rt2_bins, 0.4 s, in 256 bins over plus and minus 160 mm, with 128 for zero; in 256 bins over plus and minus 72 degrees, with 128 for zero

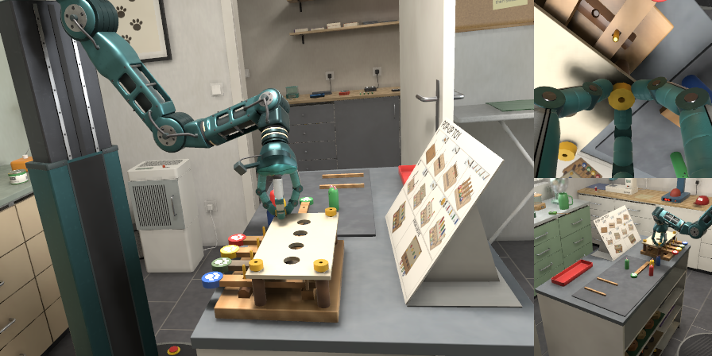R 537 71 110, -1 0 -100, -52 86 1, 20, tips 0 -20 152, 16 9 151, -14 8 151. Base. Camera 1058 -725 466, -55 79 -28, 83 54 -10

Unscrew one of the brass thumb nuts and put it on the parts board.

0 127 128 128 128 127 214 247 128 130 127 126 126 126 130 126 127 128 128 128
